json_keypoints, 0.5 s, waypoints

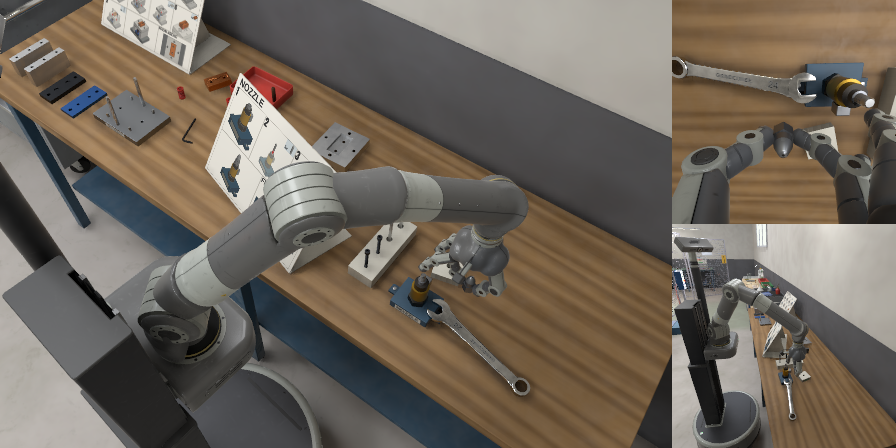R 547 -339 143, 1 -1 -100, -3 100 -1, 18, tips 0 -23 175, 30 99 175, 0 19 178, -30 99 174. Base. Camera -120 -546 1237, 43 39 -81, 68 -73 1
{"arm": {"points": [546.5, -337.4, 262.7, 547.8, -358.1, 142.9, 546.7, -319.7, 142.4], "thumb": [0.0, -23.0, 175.3], "index": [30.3, 98.8, 174.7], "middle": [0.0, 18.7, 178.0], "ring": [-30.3, 99.1, 174.4]}, "base": [0.0, 0.0, 0.000]}

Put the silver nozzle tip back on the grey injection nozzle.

{"arm": {"points": [500.8, -258.3, 297.0, 508.3, -267.7, 177.0, 493.2, -249.3, 177.0], "thumb": [0.0, -12.3, 171.6], "index": [30.3, 94.6, 176.5], "middle": [0.0, 1.2, 171.2], "ring": [-30.3, 94.3, 176.4]}, "base": [-0.1, 0.0, 0.000]}
